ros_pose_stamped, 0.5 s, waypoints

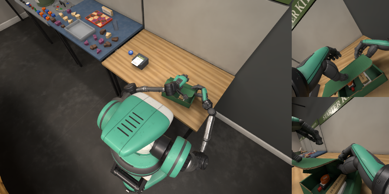R 584 -100 158, 15 91 -38, 86 7 51, 3, tips 11 33 125, 20 49 123, 5 53 121, -12 56 122, -28 57 109. L 527 -36 233, 38 -6 -92, -92 12 -38, 67, tips 16 -6 125, 21 -88 126, 4 -88 125, -12 -89 122, -27 -91 109. Base. Camera -89 -154 1124, 39 29 -88, 54 -84 -4
right_pose: {position: {x: 0.5842, y: -0.0998, z: 0.1582}, orientation: {x: -0.452, y: -0.697, z: -0.511, w: 0.221}}
right_gripper: {position: 0.0032}
right_thumb: {thumb_x: 0.0115, thumb_y: 0.0325, thumb_z: 0.1246}
right_index: {index_x: 0.0204, index_y: 0.0490, index_z: 0.1225}
right_middle: {middle_x: 0.0047, middle_y: 0.0525, middle_z: 0.1212}
right_ring: {ring_x: -0.0120, ring_y: 0.0561, ring_z: 0.1217}
right_little: {little_x: -0.0277, little_y: 0.0573, little_z: 0.1094}
left_pose: {position: {x: 0.5265, y: -0.0356, z: 0.2327}, orientation: {x: -0.646, y: 0.738, z: -0.148, w: 0.126}}
left_gripper: {position: 0.0672}
left_thumb: {thumb_x: 0.0155, thumb_y: -0.0061, thumb_z: 0.1247}
left_index: {index_x: 0.0207, index_y: -0.0883, index_z: 0.1256}
left_middle: {middle_x: 0.0042, middle_y: -0.0883, middle_z: 0.1251}
left_ring: {ring_x: -0.0121, ring_y: -0.0893, ring_z: 0.1219}
left_little: {little_x: -0.0271, little_y: -0.0905, little_z: 0.1087}
base: {forward: 0.0000, left: 0.0000, turn_left: 0.000}

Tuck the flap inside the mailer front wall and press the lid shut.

right_pose: {position: {x: 0.5760, y: -0.1014, z: 0.1508}, orientation: {x: -0.408, y: -0.709, z: -0.553, w: 0.158}}
right_gripper: {position: 0.0000}
right_thumb: {thumb_x: 0.0202, thumb_y: 0.0626, thumb_z: 0.1120}
right_index: {index_x: 0.0203, index_y: 0.0475, index_z: 0.1219}
right_middle: {middle_x: 0.0051, middle_y: 0.0476, middle_z: 0.1187}
right_ring: {ring_x: -0.0121, ring_y: 0.0512, ring_z: 0.1195}
right_little: {little_x: -0.0270, little_y: 0.0535, little_z: 0.1084}
left_pose: {position: {x: 0.5420, y: -0.0371, z: 0.1714}, orientation: {x: -0.663, y: 0.739, z: -0.090, w: 0.079}}
left_gripper: {position: 0.0742}
left_thumb: {thumb_x: 0.0141, thumb_y: 0.0004, thumb_z: 0.1237}
left_index: {index_x: 0.0207, index_y: -0.0881, index_z: 0.1256}
left_middle: {middle_x: 0.0041, middle_y: -0.0881, middle_z: 0.1251}
left_ring: {ring_x: -0.0121, ring_y: -0.0891, ring_z: 0.1219}
left_little: {little_x: -0.0270, little_y: -0.0906, little_z: 0.1092}
